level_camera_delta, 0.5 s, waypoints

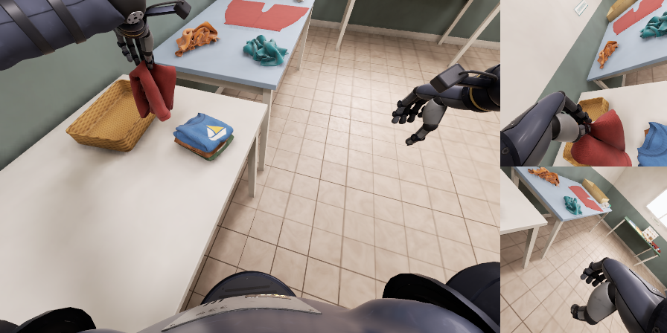R 344 315 323, 0 100 0, 4 0 100, 51, tips 15 14 124, 21 79 125, 4 79 125, -12 80 121, -28 82 109. L -273 279 540, -19 97 12, 38 19 -91, 0, tips 14 -40 125, 22 -52 126, 4 -54 127, -13 -47 122, -28 -49 109. Base. Head -5 55. Camera 558, 0 82 57, 100 0 0

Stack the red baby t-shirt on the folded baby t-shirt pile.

R500500500500500500501m500500500l500500500 L513522522508474503500t504478491i498513495m500508496r500500500l500500500 B500500500 E500500
